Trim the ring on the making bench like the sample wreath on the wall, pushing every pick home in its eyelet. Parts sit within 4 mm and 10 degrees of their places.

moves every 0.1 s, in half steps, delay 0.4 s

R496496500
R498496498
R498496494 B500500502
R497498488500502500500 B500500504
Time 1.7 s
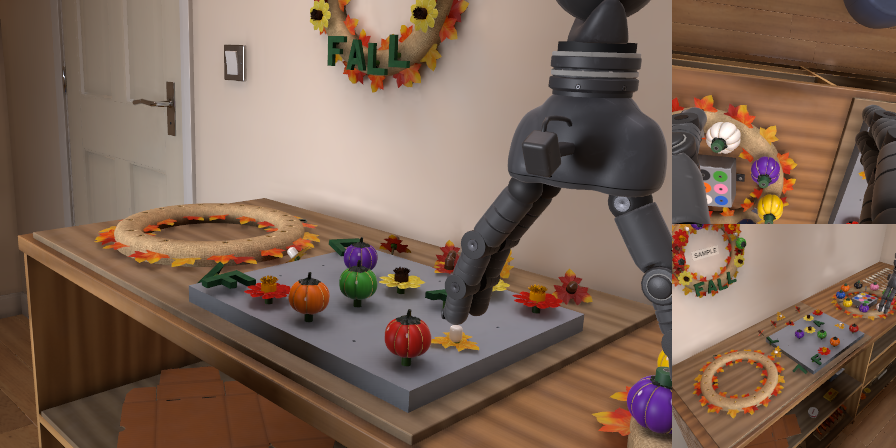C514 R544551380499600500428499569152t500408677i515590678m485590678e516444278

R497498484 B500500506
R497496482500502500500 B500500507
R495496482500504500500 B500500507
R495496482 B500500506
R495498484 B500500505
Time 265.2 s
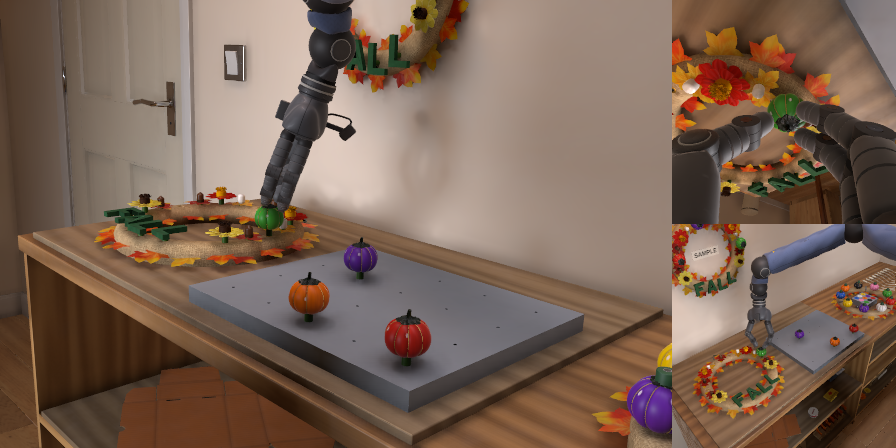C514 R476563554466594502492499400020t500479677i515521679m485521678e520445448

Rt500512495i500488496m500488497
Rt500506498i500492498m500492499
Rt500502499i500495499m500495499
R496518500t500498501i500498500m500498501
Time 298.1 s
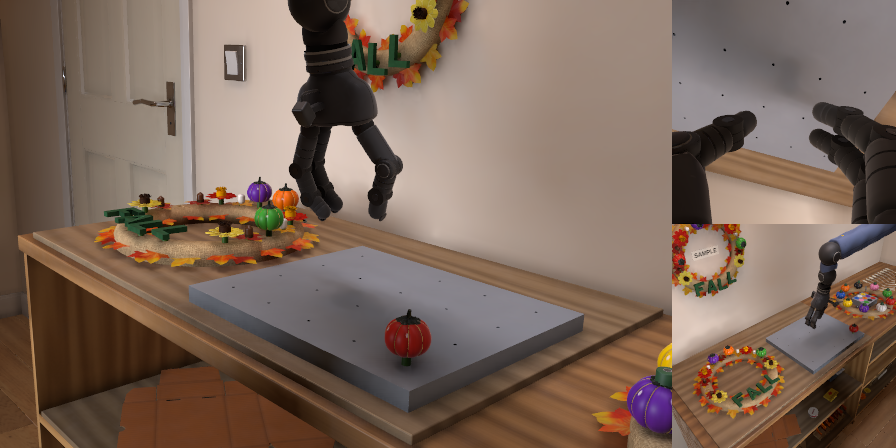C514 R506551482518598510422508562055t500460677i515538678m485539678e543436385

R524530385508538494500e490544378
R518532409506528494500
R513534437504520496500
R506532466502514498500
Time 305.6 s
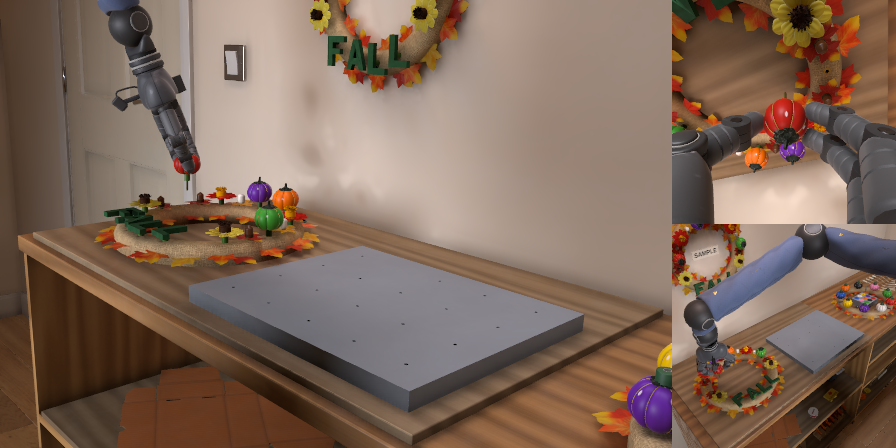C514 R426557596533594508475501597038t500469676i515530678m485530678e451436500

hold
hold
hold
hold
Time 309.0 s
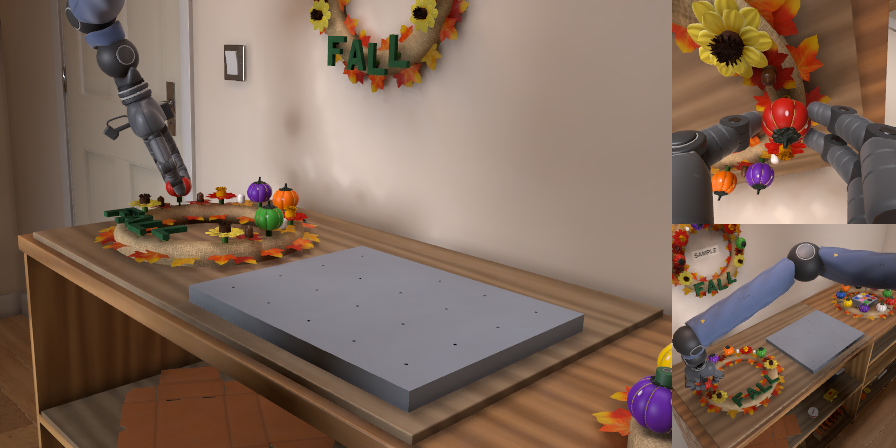C514 R420570606536593512474498597042t500467677i515532678m485531678e434446507

Rt500496500i500504500m500504500
Ri500503500m500505500
Rm500503500
R498494498
R498482498
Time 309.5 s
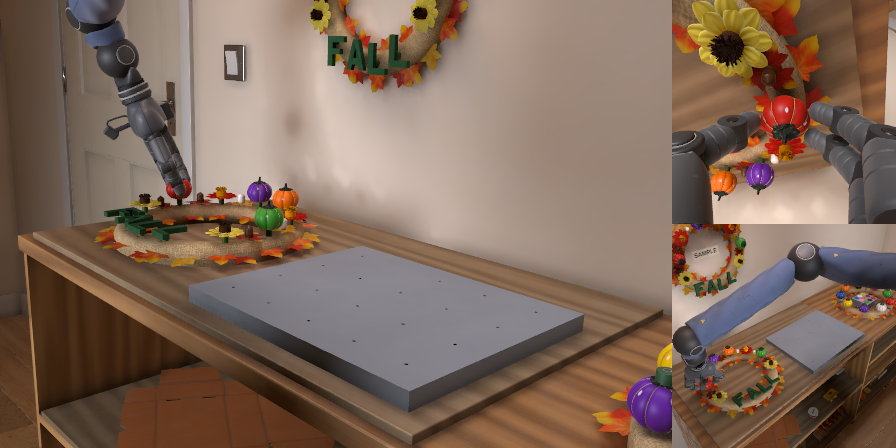C514 R420570606536593512474498597047t500464677i515535678m485534678e434446507

R500470498
R500466498
R500468496
R500480498
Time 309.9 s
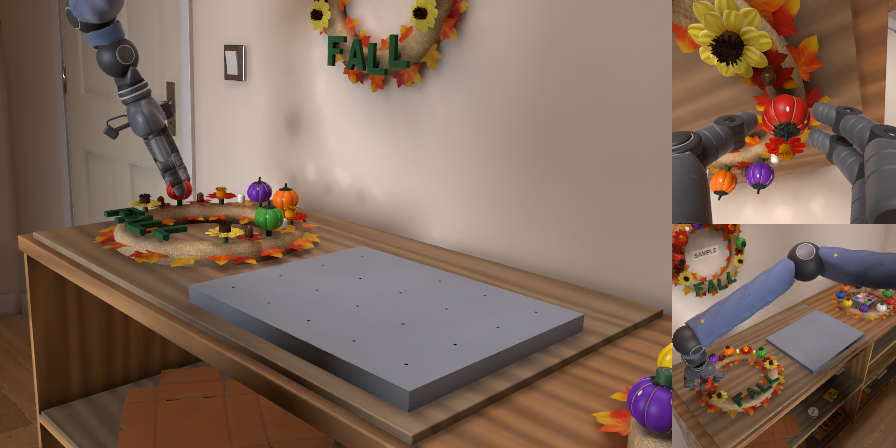C514 R420569606536593512474498597053t500462677i515537678m485537678e434446507

R500492498
R498498498
hold
Rt500505500i500496500m500495500
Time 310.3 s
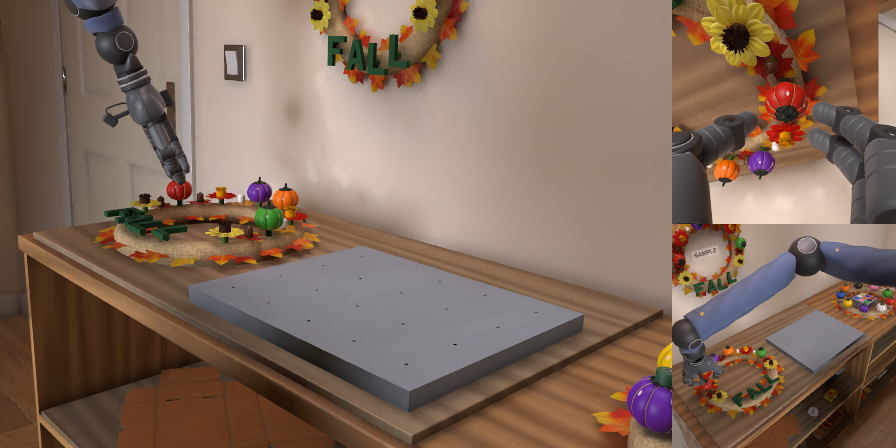C514 R420563606536592512474498597053t500462677i515537678m485537678e435443506

R490496494t500512500i500488500m500487500e490498500
R481498489t500512500i500488500e492500500
R479498487t500513500i500488500m500487500e490504502
R484502491t500505500i500496500m500497500
R490510494t500507497i500494498m500494498
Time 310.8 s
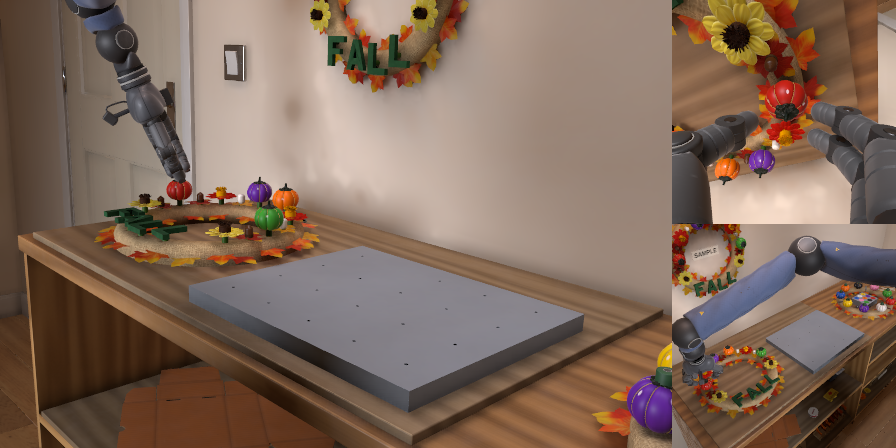C514 R420563606536593512474498597049t500464677i515535678m485535678e435442506

R496518496t500504500i500496500m500496500
R500516498t500504500i500495500m500495500
R500512500
R500514498t500504499i500496499m500496499
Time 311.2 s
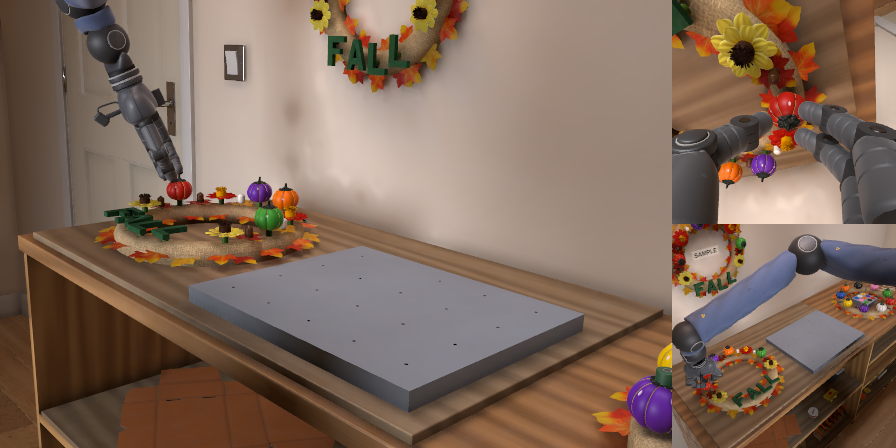C514 R417564605536592512474498597024t500477677i515523678m485523678e434441506

R502516496t500513495i500490497m500490497
R502516496t500517493i500487495m500486496
R502514494t500512495i500491497m500488497
Rt500493503i500506503m500500502
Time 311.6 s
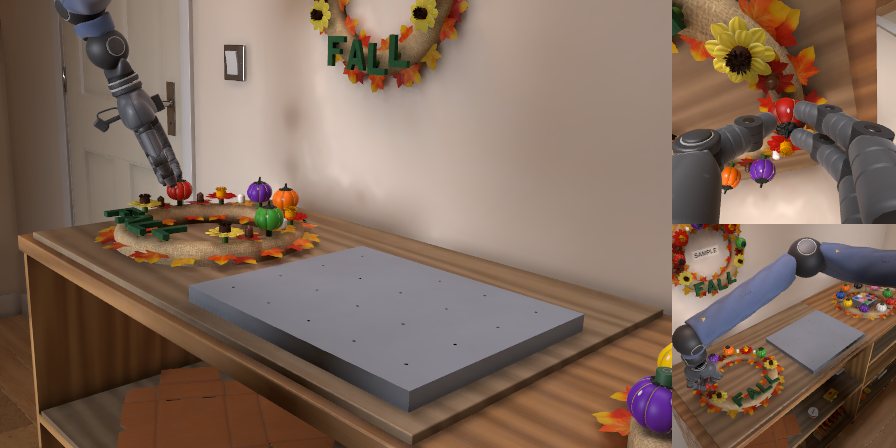C514 R417566605536592512474497597014t500481676i515519678m485518677e433443506

Rt500492503m500499502
R502512494t500486503i500513503m500504502
R500504494t500484501i500521502m500514502
R498494494t500480500i500524501m500524502
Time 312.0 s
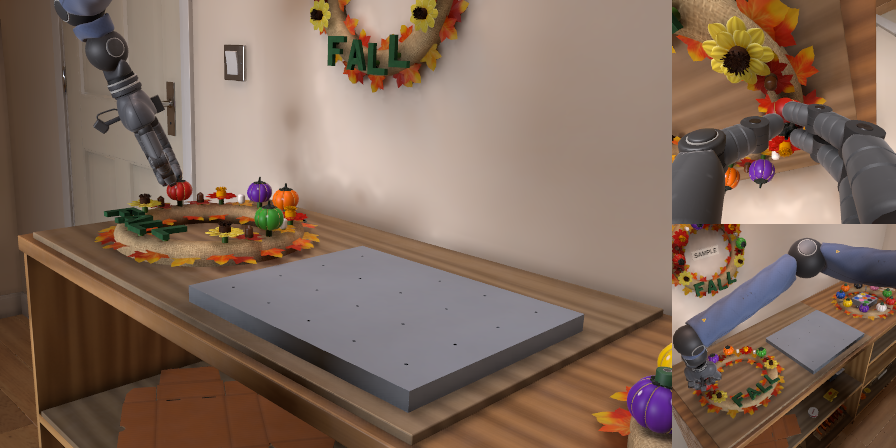C514 R417566605537592513474497597002t500488674i515507674m485518677e433443507

R498480496t500477499i500528500m500535501
R498466496t500474500i500527500m500537499
R496452494t500481500m500519499
R494442490m500506500
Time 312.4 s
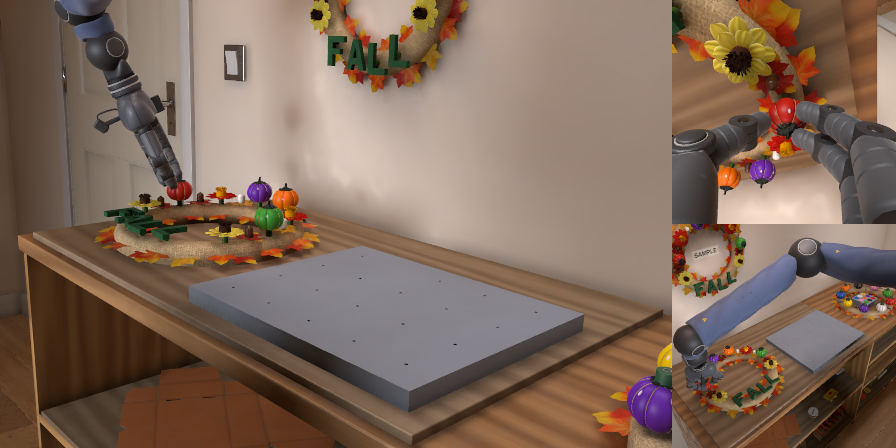C514 R417566605537592513474497597028t500472677i515525678m485521677e434443506

R489424479e499436488
R482412461e499412482
R469416437m500499500e513414475
R458436418m500499500e523436477
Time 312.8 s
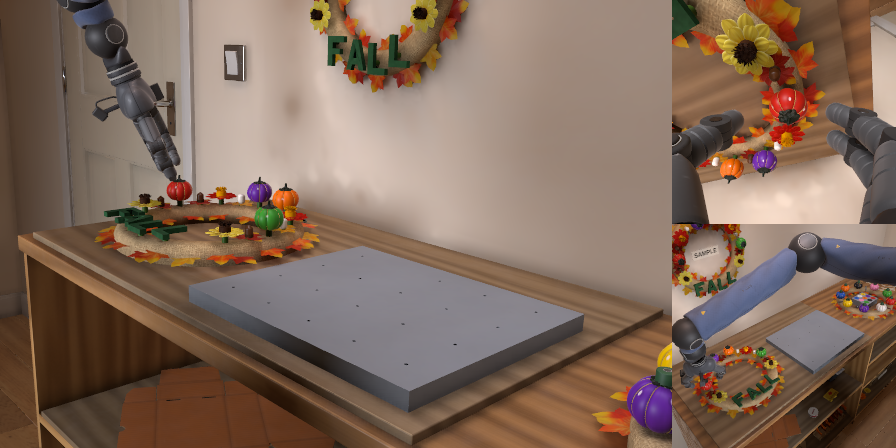C514 R416559604536592512474498597088t500445677i515554678m485558678e435440506

R456460416e509436478
R460482426498500502500e485432481
R467494444e475444485
R474498459e482474495
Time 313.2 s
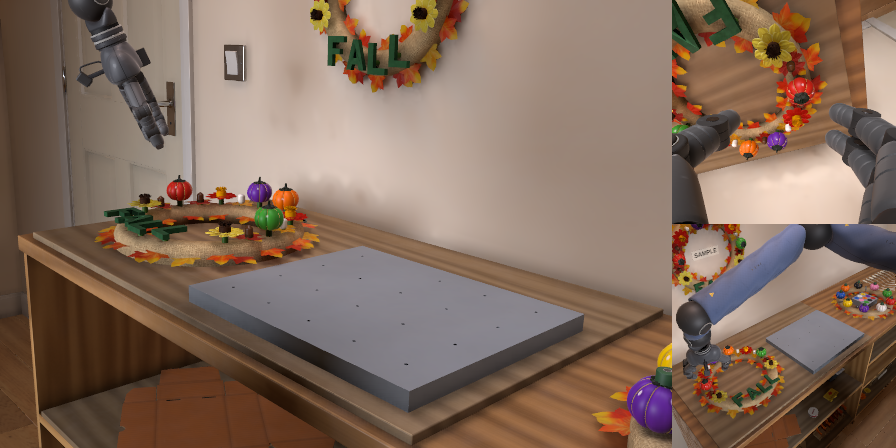C514 R411543594536592513474497597090t500443677i515555678m485556678e437422502

R483500479
R494500492
hold
hold
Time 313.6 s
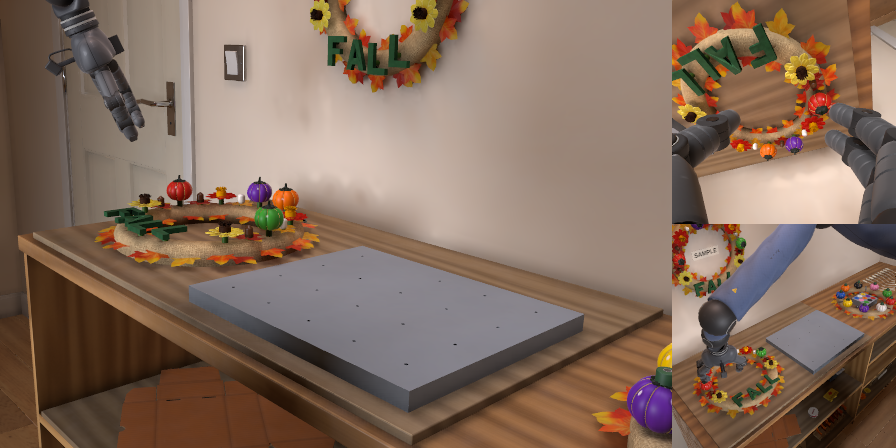C514 R404539580536592513474497596090t500443677i515555678m485556678e436407497

hold
hold
hold
R496498498
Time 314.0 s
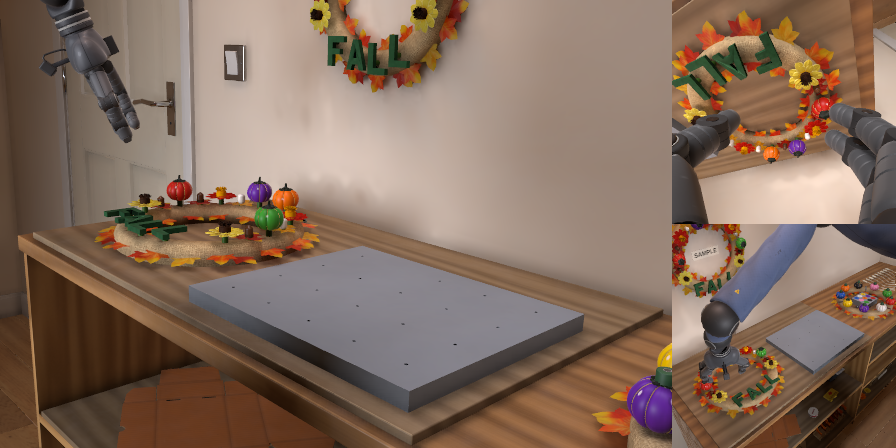C514 R403539578536593512474498597090t500443677i515555678m485556678e436406496

hold
hold
hold
hold
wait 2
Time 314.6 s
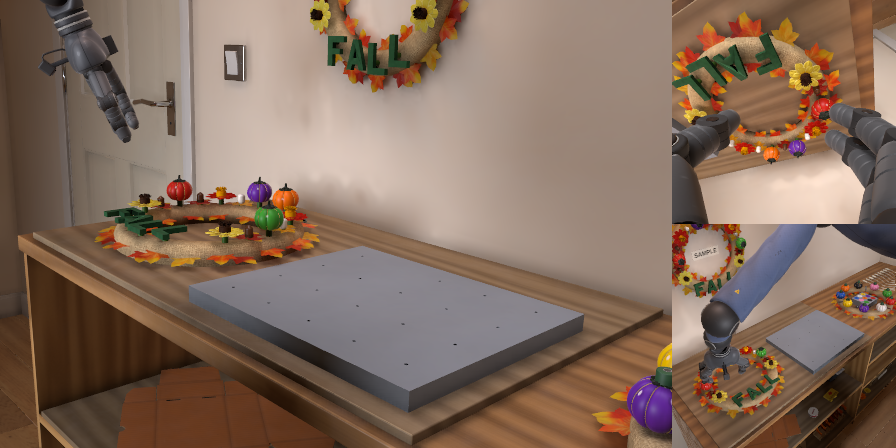C514 R403539578536593512474498597090t500443677i515555678m485556678e436406496

hold
hold
hold
hold
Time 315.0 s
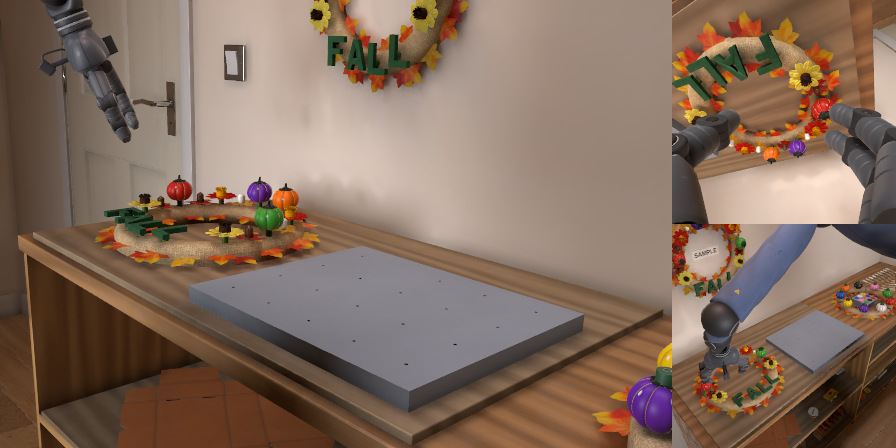C514 R403539578536593512474498597090t500443677i515555678m485556678e436406496

hold
hold
hold
hold
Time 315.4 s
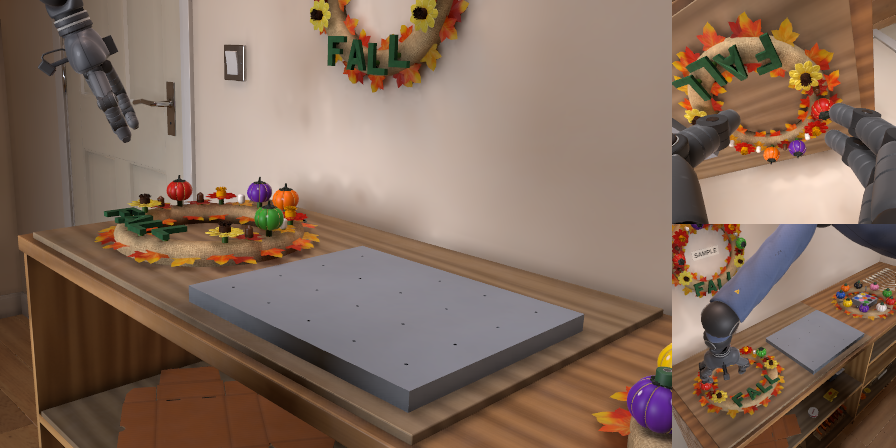C514 R403539578536593512474498597090t500443677i515555678m485556678e436406496

done
